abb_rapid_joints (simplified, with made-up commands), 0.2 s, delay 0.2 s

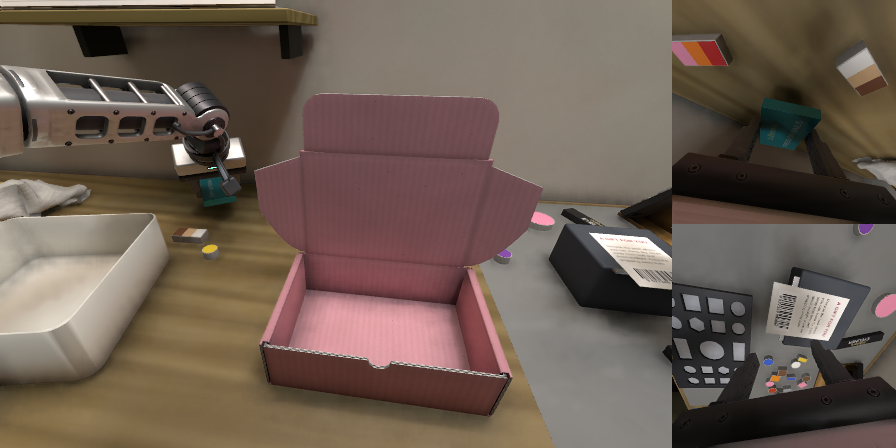R joints 119 70 -98 100 -92 105 -83, 431 -414 133, 15 -20 -97, 94 34 8, 70. L joints 112 27 -125 64 -94 61 -113, 673 277 64, 51 26 -82, -45 89 0, 60. Torso joints 235. Base. Head 3 32. Camera 130 5 330, 85 5 -53, 6 -100 0
T_ROB_R: MoveAbsJ [119.2,70.4,-98.0,99.8,-91.6,105.4,-82.6], v10, fine, tool0;
T_ROB_R: g_MoveTo 69.7;
T_ROB_L: MoveAbsJ [112.3,26.6,-124.7,63.8,-93.8,61.0,-113.3], v10, fine, tool0;
T_ROB_L: g_MoveTo 59.6;
Set_torso [234.9];
Set_base [0.0,0.0,0.0];
Set_head [3.3,32.1];

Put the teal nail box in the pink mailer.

T_ROB_R: MoveAbsJ [119.0,76.5,-97.6,98.0,-93.5,105.0,-73.3], v150, fine, tool0;
T_ROB_L: MoveAbsJ [122.5,41.3,-123.5,96.8,-101.9,66.3,-102.5], v800, fine, tool0;
T_ROB_L: g_MoveTo 58.9;
Set_base [-0.1,0.0,0.0];
Set_head [3.2,32.2];
